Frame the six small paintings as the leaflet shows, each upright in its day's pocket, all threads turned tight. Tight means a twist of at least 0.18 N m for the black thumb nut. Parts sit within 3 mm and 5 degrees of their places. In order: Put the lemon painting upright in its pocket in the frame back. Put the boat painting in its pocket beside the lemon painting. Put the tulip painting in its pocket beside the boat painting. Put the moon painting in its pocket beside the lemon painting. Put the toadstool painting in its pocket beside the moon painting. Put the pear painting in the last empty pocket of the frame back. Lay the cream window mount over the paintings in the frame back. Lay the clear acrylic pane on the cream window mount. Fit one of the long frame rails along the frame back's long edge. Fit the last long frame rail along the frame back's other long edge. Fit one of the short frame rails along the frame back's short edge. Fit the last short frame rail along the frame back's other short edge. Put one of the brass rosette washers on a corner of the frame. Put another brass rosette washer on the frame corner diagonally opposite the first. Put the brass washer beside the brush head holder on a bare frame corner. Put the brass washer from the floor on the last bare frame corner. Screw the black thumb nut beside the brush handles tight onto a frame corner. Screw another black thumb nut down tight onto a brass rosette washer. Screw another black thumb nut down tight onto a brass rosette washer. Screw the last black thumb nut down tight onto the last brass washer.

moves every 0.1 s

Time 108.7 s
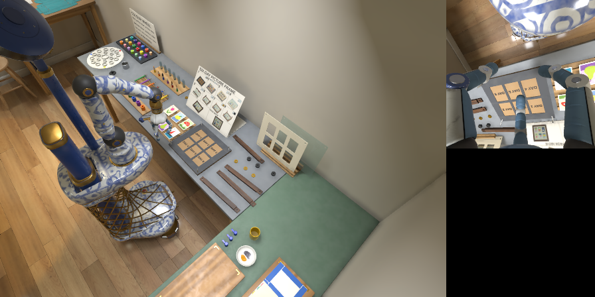C554 R411796493497598480515520597070t500452647i535521646m465521646e355689466

R505523555498513500500t500502500
R505523555498513501500i503502500
R506524555497514501500
R506524554497514501500
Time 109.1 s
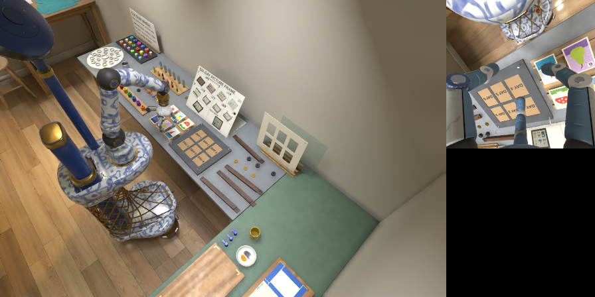C554 R413804512492597476531525592075t500454647i539523647m461523647e375692482

R506524555498514501500
R506524555498514501500
R506524554498513502500
R506525554498513502500
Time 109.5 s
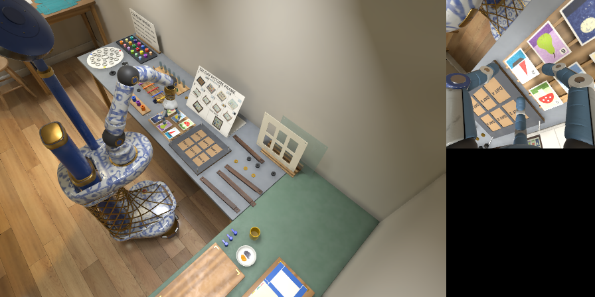C554 R415816537484595474550531581076t500454647i540523647m461523647e389703500

R506525553498514502500
R505524550498513501500
R505522547499512501500
R504518537500510501500
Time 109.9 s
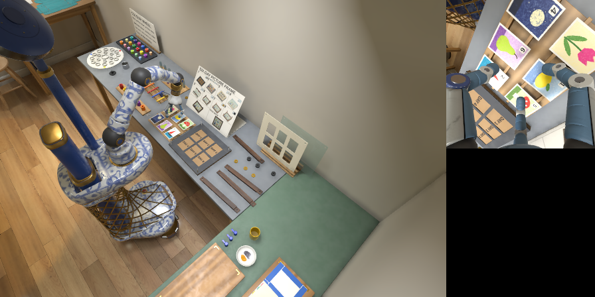C554 R417825557477594474563535569076t500454647i540523647m461523647e397717516

R504513526500507501500
R502507514
hold
hold
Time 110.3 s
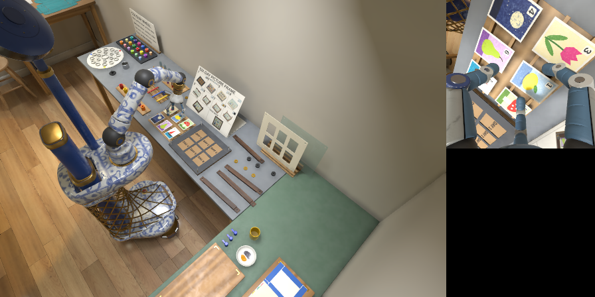C554 R417828563475593475566536567076t500454647i540523647m461523647e400724521

hold
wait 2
R501499500
hold
hold
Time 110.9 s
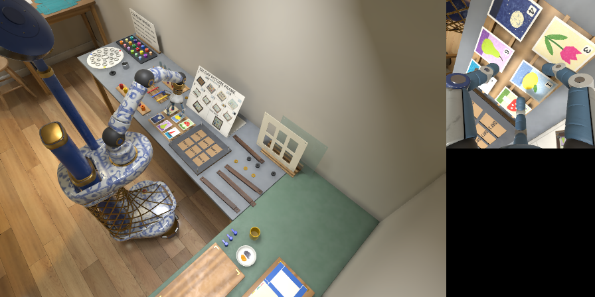C554 R418827563475594475566535567076t500454647i540523647m461523647e399723520

hold
R504509496500501500500
R507518493t500503500i498498500m502498500
R507521494t500508500i493495500m507495500
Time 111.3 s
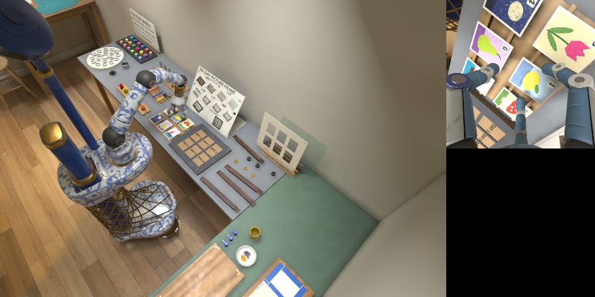C554 R420832561475594475566535566074t500455647i539523647m461522647e401725521

R503518497t500512500i490494500m510494500
R501511499t500512500i489494500m510494500
Rt500503499i496498499m504498499
R499502499499500500500t500500499i494498498m505499498
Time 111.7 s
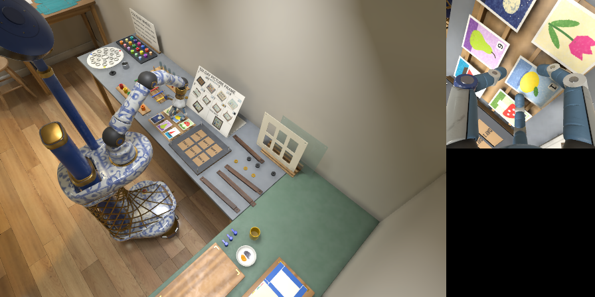C554 R420836561475594475566535566057t500466646i534518647m467517647e402727522

hold
hold
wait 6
R500499499
R500490499
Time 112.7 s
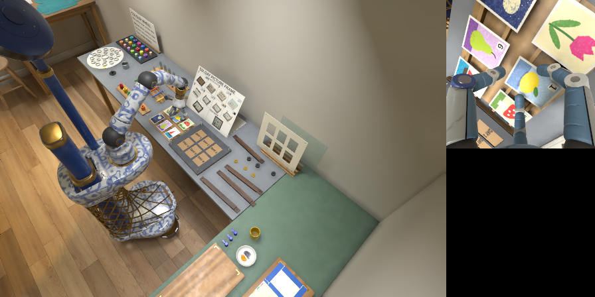C554 R420836560475594475566535566058t500465646i534517646m466517646e402728522

R502480498
R509476490
R519480480499501501500
R529485469499502502500
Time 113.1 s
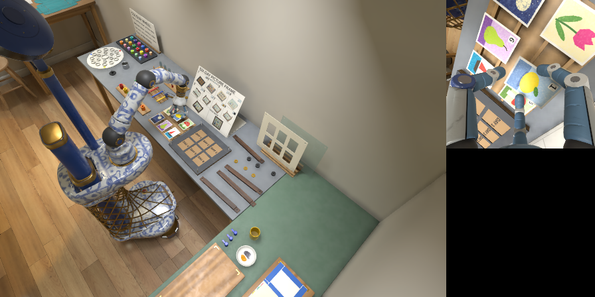C554 R422829558475593474566536566058t500465646i534517646m466517646e402723518

R536490462498502502500
R539494459498502501500
R539498459498502501500
R539500458498502502500
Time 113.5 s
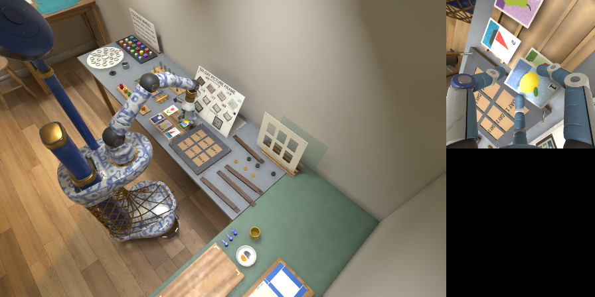C554 R439825540472592473568539563058t500465646i534517646m466517646e409722510

R539502458498502502500
R536505461499502501500
R532509466499502501500
R522514477
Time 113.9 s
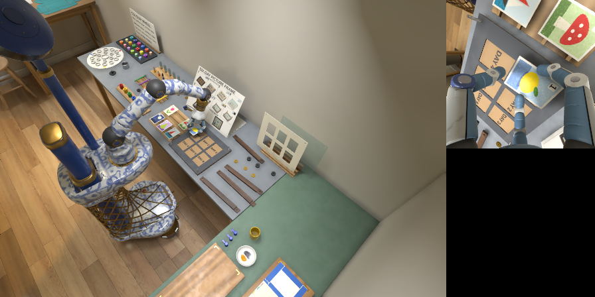C554 R454827524468591473568542560058t500465646i534517646m466517646e417726503

R512517488499501500500
R504511496
hold
hold
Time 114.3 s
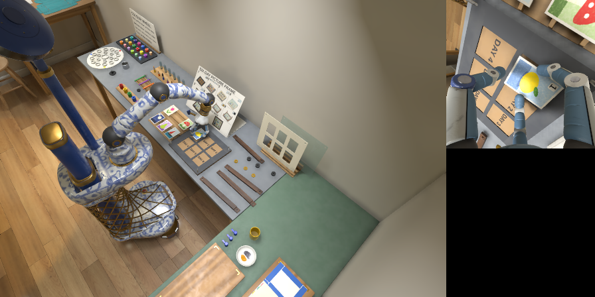C554 R458831520468590472569543559058t500465646i534517646m466517646e420730503

R500500500
R500500500
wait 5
R498505498
R497510497
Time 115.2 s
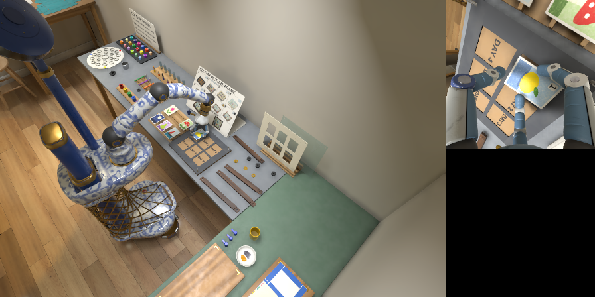C554 R457832520468591472569542559058t500465646i534517646m466517646e420730503

hold
hold
R500500500501500499500
hold
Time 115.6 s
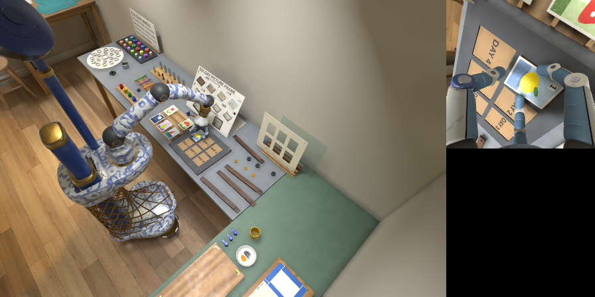C554 R457834520468591472569542559058t500465646i534517646m466517646e420730503

R500500500500500500500
hold
hold
hold
hold
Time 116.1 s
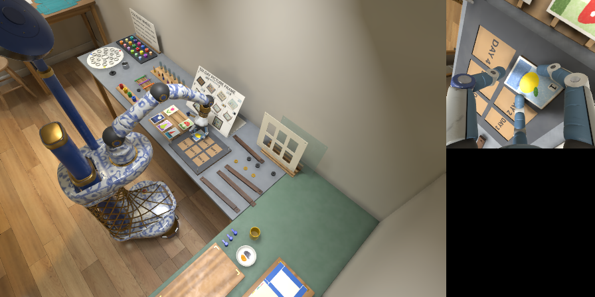C554 R457834520468591472569542559058t500465646i534517646m466517646e420730503

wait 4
Rt500498501i497501500m503501500
Rt500493500i502504500m498504500
Rt500490500i505505500m494506500
Rt500491500i506505500m493505500
